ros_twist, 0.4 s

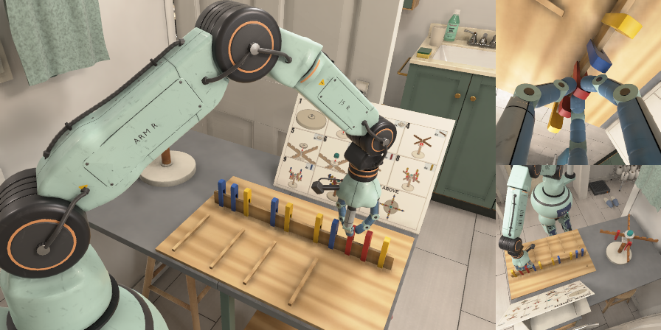R 312 -496 913, 0 0 -100, 92 -40 0, 9, tips 0 -11 146, 11 5 147, -13 7 146. Base. Camera -402 -337 1540, 83 10 -55, 12 -99 0

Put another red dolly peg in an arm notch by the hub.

twist: {linear: {x: 0.000, y: 0.000, z: 0.029}, angular: {x: 0.00, y: 0.00, z: 0.00}}
gripper: {position: 0.000}
thumb: {thumb_x: 0.000, thumb_y: 0.010, thumb_z: -0.004}
index: {index_x: -0.013, index_y: -0.006, index_z: -0.009}
middle: {middle_x: 0.013, middle_y: -0.005, middle_z: -0.008}
cmd_vel: {linear: {x: 0.000, y: 0.000}, angular: {z: 0.000}}
